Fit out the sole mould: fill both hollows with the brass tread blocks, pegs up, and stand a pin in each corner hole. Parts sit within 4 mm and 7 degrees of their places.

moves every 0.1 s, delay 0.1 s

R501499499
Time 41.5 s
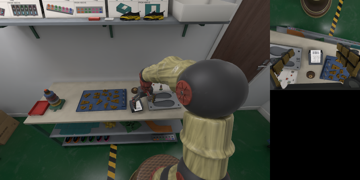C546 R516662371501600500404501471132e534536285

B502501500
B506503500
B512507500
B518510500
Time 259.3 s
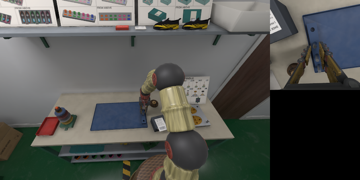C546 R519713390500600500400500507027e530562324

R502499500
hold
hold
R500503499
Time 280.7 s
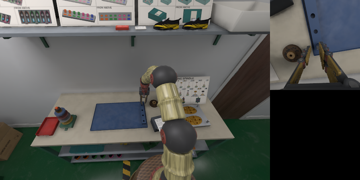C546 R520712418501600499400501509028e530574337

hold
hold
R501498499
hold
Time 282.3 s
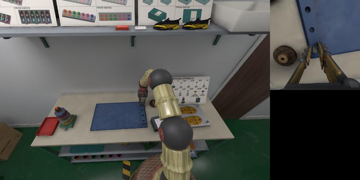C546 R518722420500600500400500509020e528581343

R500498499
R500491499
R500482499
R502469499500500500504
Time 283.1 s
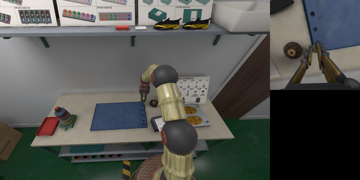C546 R523706418500600500400500509014e531572337

R547477489
R549488489
R549495490
R548499490
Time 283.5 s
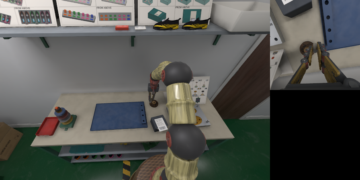C546 R541698414499600500400499509014e539565331

R547498490500501499500
R548498490
R548497491
R548498491
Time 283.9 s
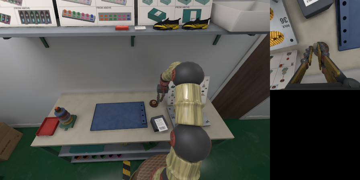C546 R561699411500600500401500510014e549564329

R547498492
R545499493
R541500494
R532509495500501499500
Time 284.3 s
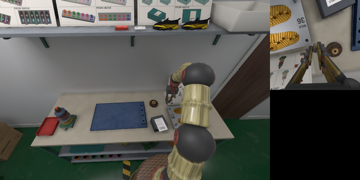C546 R580699408500600500401500510014e558564328

R522518496
R510525497
R503525499
R499519498
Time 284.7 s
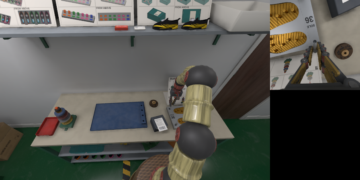C546 R588707407500600499401500511014e563569330

R499511498501500500500
R499503498
hold
hold
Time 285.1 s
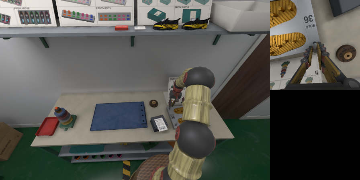C546 R588712407500600500401500511014e564572332

Re502502507
hold
R500500499
R500502498
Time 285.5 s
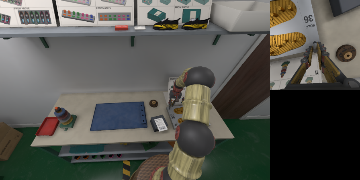C546 R588712407500600500401500511014e564571333

R500504498
R500505498
R500505498
R499504499
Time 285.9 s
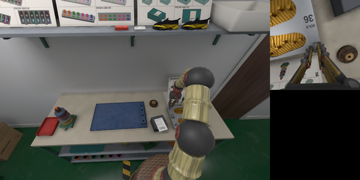C546 R588715407500600500401500511014e564573333

R499505499
R499506499
R500507498
R500507499
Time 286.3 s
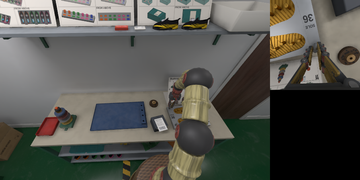C546 R588718407500600500401500511014e565574335

R500507499
R499506499
R499503499
hold
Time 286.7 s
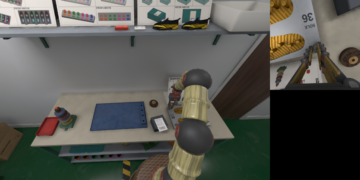C546 R588721407500600500401500511014e565577336

hold
hold
R500499499500500500513
R500500499
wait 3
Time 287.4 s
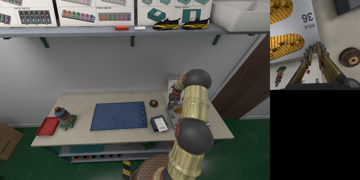C546 R588721407500600500401500511015e566577337

R499497499
R499489498
R499481498
R498470498
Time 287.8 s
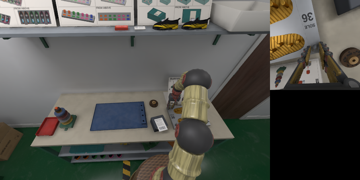C546 R588721406500600500401500511027e565576336

R495463496500500500533
R486458491
R475458484
R469458480
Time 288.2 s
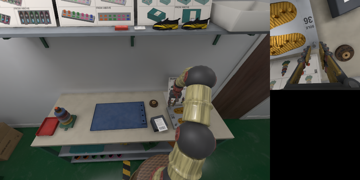C546 R586708405500600500401500511028e562568329

R470459481
R477466485
R486476491
R494487496
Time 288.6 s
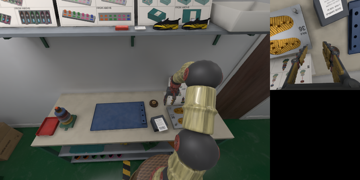C546 R575692399501600501401501511057e555556319

hold
hold
hold
hold
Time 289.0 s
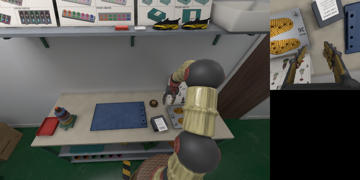C546 R573689398500600500401500511060e554554317

hold
R499498498
R499498498
hold
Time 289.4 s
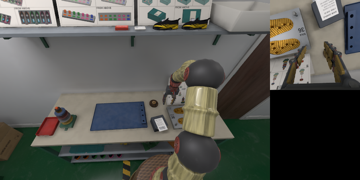C546 R573689398500600500401500511060e554554317

hold
hold
hold
hold
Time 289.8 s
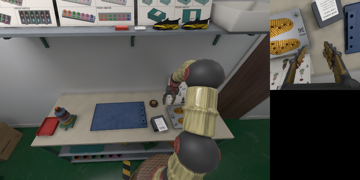C546 R573689398500600500401500511060e554554317

done
